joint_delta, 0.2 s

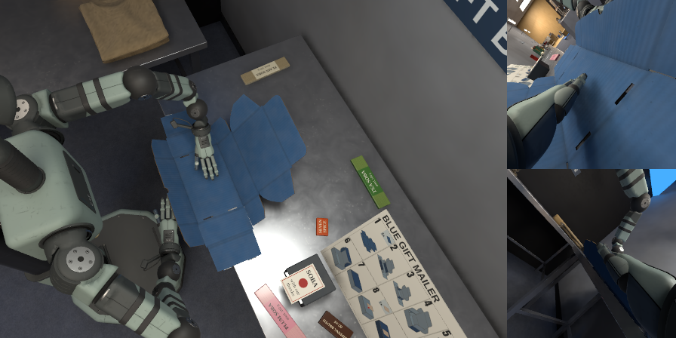R joints 60 55 39 117 -43 -12 -138, 281 -70 782, 23 62 -76, 28 70 66, 23, tips 46 88 62, 23 119 84, 4 129 86, -11 116 88. L joints 100 -7 -17 74 -60 -19 -66, 471 85 789, -7 0 -100, 11 99 -1, 27, tips 47 -87 62, 22 -122 79, 3 -132 80, -16 -123 79. Torso joints 731. Base. Camera 338 -501 2097, 20 33 -92, 90 -43 4

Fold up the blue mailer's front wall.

R592519499524569534552500t500500500i500502497m500501498r496507492 L496482496496526491518484t499500501i500502503m497510512r500508509 B500500500
